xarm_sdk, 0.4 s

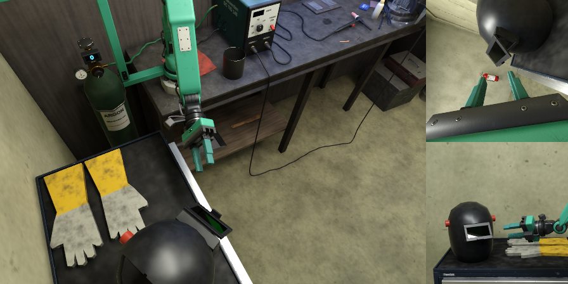R 550 -157 193, 95 -27 -17, -29 -47 -83, 44. Camera 908 -338 854, -51 29 -81, 47 88 2
arm.set_servo_cartesian([550.3, -157.2, 192.8, -101.5, -31.8, -99.8])
arm.set_gripper_position(340)

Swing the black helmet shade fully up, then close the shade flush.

arm.set_servo_cartesian([575.1, -169.2, 172.8, -93.9, -12.7, -105.6])
